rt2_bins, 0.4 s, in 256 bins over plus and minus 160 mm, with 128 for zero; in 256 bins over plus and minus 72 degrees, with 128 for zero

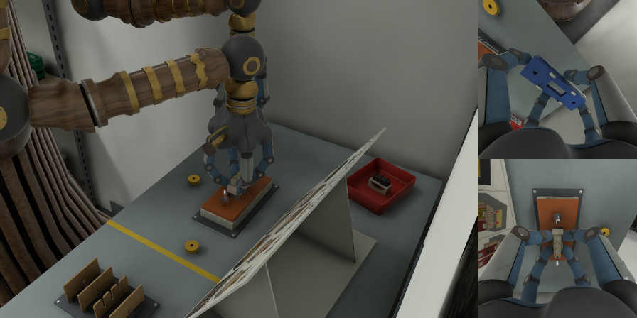R 425 -259 871, 0 0 -100, -1 100 0, 32, tips 0 -27 178, 26 1 178, 1 25 178, -26 -1 178. L 479 -30 911, 0 1 -100, -71 71 1, 43, tips 0 31 179, 78 0 179, 0 -31 179, -77 1 179. Base. Camera 246 -990 1485, 19 78 -60, 97 -22 2

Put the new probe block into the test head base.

0 128 128 122 128 128 128 232 128 128 128 128 128 128 128 128 128 128 128 128 128 128 128 128 128 128 219 128 128 128 128 128 128 128 128 128 128 128 128 128 128 128
